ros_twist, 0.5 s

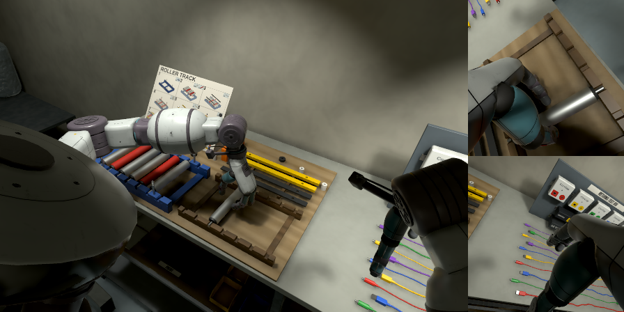R 635 -257 320, 0 0 -100, 100 0 0, 119, tips 21 -14 152, 30 130 154, 6 130 155. L 668 228 75, -10 39 -92, -22 89 40, 42, tips 22 -27 153, 30 -89 155, 6 -89 154. Base. Camera 128 -288 795, 59 56 -59, 72 -70 6

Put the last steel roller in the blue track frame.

right_twist: {linear: {x: 0.000, y: 0.000, z: 0.000}, angular: {x: 0.00, y: 0.00, z: 0.00}}
right_gripper: {position: 0.119}
right_thumb: {thumb_x: 0.000, thumb_y: 0.000, thumb_z: 0.000}
right_index: {index_x: 0.000, index_y: 0.000, index_z: 0.000}
right_middle: {middle_x: 0.000, middle_y: 0.000, middle_z: 0.000}
left_twist: {linear: {x: 0.001, y: 0.001, z: -0.046}, angular: {x: 0.00, y: 0.00, z: 0.00}}
left_gripper: {position: 0.029}
left_thumb: {thumb_x: 0.000, thumb_y: -0.012, thumb_z: 0.000}
left_index: {index_x: 0.000, index_y: 0.017, index_z: 0.000}
left_middle: {middle_x: 0.000, middle_y: 0.016, middle_z: 0.000}
cmd_vel: {linear: {x: 0.000, y: 0.000}, angular: {z: 0.000}}
